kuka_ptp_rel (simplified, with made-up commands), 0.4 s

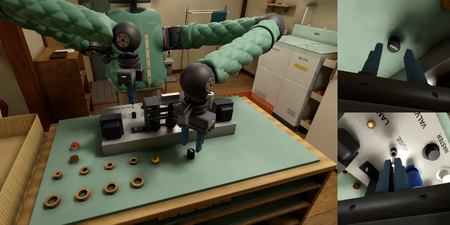R joints 127 36 -118 118 -66 73 5, 648 -88 136, 0 0 -100, -91 41 0, 5. L joints 105 29 -105 90 103 -82 5, 845 64 62, 0 0 -100, -81 -59 0, 38. Torso joints 488. Base. Camera 1303 -129 470, -83 22 -51, 25 97 0

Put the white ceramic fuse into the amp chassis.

R: PTP_REL {A1 -0.28, A2 -0.14, A3 -0.29, A4 0.19, A5 -0.42, A6 -0.49, A7 0.27}
R: GRIP(0.5)
